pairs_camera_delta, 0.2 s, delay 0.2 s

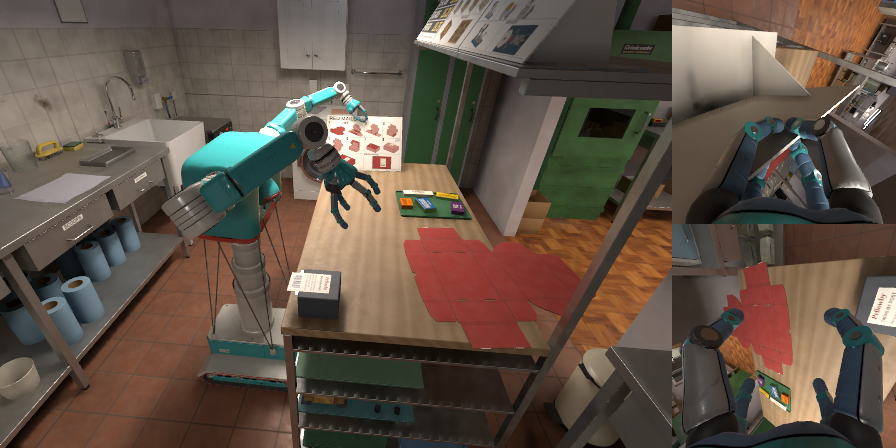R 60 -41 787, 56 73 39, -52 -7 85, 110, tips 0 -61 123, 62 0 123, 0 62 123, -62 0 123. L 162 -583 1805, 70 70 14, 54 -65 53, 10, tips 0 12 123, 9 0 124, 0 -11 122, -8 0 123. Base. Camera 688, 3 -85 -52

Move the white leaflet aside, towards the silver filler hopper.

R: position x=+0 y=+0 z=+0 grip=+1 thumb thumb_x=+0 thumb_y=+0 thumb_z=+0 index index_x=+0 index_y=+0 index_z=+0 middle middle_x=+0 middle_y=+0 middle_z=+0 ring ring_x=+0 ring_y=+0 ring_z=+0 | L: position x=+1 y=+1 z=+0 rotation rx=+0.6 ry=+0.2 rz=+0.1 grip=+61 thumb thumb_x=+0 thumb_y=+33 thumb_z=-1 index index_x=+32 index_y=+0 index_z=-1 middle middle_x=+0 middle_y=-36 middle_z=-1 ring ring_x=-32 ring_y=+0 ring_z=+0 | base forward=+0 left=+0 turn_left=+0.0
